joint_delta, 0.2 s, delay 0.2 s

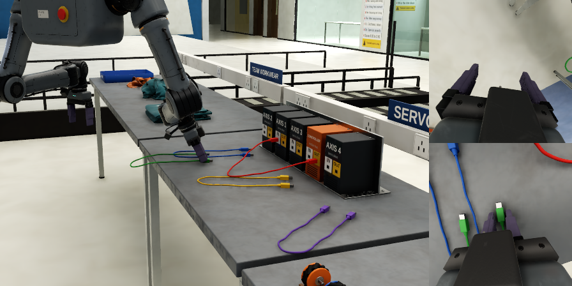R joints 5 25 -54 94 38 -82 71, 390 -215 20, 25 -34 -91, -80 -60 0, 25. L joints -30 -1 6 129 16 -99 -22, 251 301 122, 0 0 -100, 0 -100 0, 94. Torso joints 624. Base. Camera -1152 -1352 587, 79 56 -26, 57 -82 0

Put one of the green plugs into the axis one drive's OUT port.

R498496505495496505497475 B500500500
